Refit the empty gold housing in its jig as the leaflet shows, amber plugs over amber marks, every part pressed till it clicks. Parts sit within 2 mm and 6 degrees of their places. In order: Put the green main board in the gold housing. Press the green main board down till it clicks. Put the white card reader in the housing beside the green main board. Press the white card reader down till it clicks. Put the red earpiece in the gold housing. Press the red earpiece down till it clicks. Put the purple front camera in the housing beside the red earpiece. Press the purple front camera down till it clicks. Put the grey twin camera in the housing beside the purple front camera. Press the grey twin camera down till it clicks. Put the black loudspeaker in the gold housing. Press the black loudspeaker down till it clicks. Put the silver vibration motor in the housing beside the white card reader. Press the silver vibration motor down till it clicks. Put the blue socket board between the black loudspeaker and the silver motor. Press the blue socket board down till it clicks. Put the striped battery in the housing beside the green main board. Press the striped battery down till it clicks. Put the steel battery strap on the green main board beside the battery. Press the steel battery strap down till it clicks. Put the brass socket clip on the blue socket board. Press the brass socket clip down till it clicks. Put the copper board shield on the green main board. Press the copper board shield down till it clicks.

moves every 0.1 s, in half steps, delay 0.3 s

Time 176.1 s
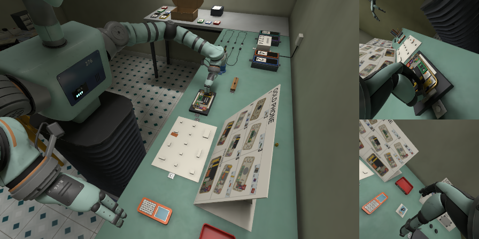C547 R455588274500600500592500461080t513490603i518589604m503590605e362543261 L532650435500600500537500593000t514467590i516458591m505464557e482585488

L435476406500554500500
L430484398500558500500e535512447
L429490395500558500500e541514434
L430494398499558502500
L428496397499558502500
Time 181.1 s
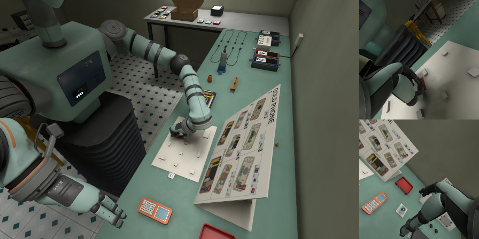C547 R455588273500600500592500461080t513490603i518589604m503590605e362543261 L492655364500600500595500467000t514467590i516458591m505464557e496597422

hold
L499490504
L499480504t501502500i500497500m500500501
L499464502500492500500t500509500i499489500m500501503
L499454502500482500500t500513500i498484500m500500504
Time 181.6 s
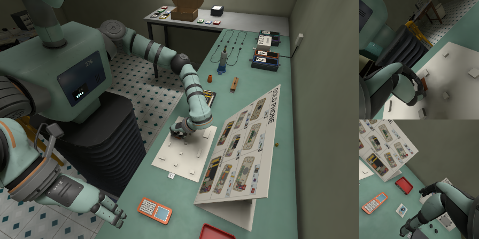C547 R455588273500600500592500461080t513490603i518589604m503590605e361543261 L492654364500600500595500467000t514467590i516458591m505464557e496596422

L499460502500462500500t499512501i498486500m500500504
L499474502500442500500
L501488503498430499500t500503500
L501496503497426501500
L501498503499424502500t500501499
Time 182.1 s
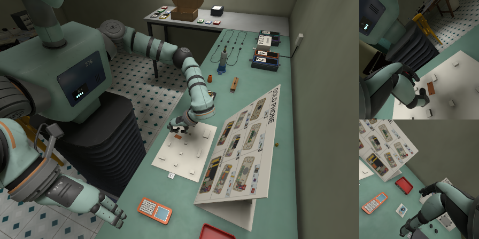C547 R455588273500600500592500461080t513490603i518589604m503590605e361543261 L492645364500600501600500495014t514480591i514441591m505464562e499592429

L500498504500426500500
L501500503498428499500
L499502502497430501500
L499506502497440501500
L499508502500452500500
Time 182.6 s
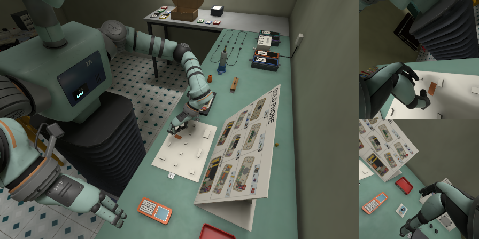C547 R455588273500600500592500461080t513490603i518589604m503590605e361543261 L493645364500600501579499562016t514481590i514440591m505464562e498595447

L499506502500470500500
L497504501500484500500
hold
L499498502
hold
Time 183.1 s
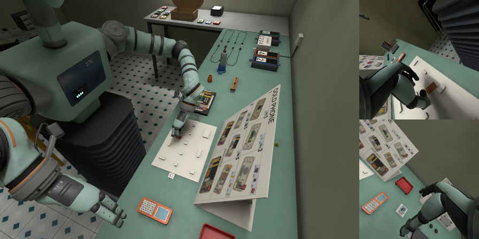C547 R455588273500600500592500461080t513490603i518589604m503590605e362543261 L493647364500600500549500587016t514481590i514440591m505464562e496597455

hold
L497508503
L497520503498498499500
L497526501
L497526503500498500500
L497522503
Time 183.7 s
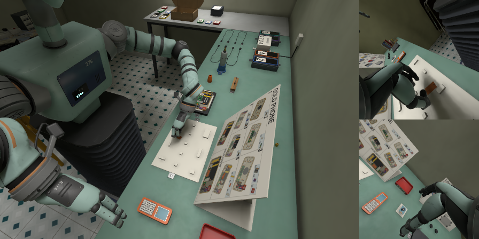C547 R455588273500600500592500461080t513490603i518589604m503590605e362543261 L493649364500600500549500587016t514481590i514440591m505464562e495598455

L497518501
L497512501
L499504502
L499500502
hold
